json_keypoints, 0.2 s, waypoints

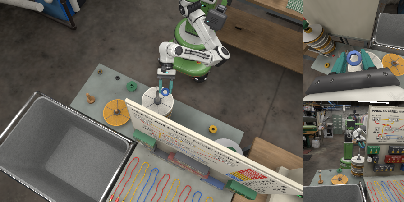R 899 96 418, 73 30 -62, 38 -92 0, 45. Base. Camera 1382 263 1548, -33 -17 -93, -44 90 -1
{"arm": {"points": [811.3, 60.1, 491.7, 886.3, 125.8, 417.5, 911.0, 66.1, 417.8]}, "base": [0.0, 0.0, 0.000]}

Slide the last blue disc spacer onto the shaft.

{"arm": {"points": [818.3, 21.9, 493.6, 892.7, 86.9, 420.2, 915.8, 37.4, 420.1]}, "base": [-0.1, 0.0, 0.000]}
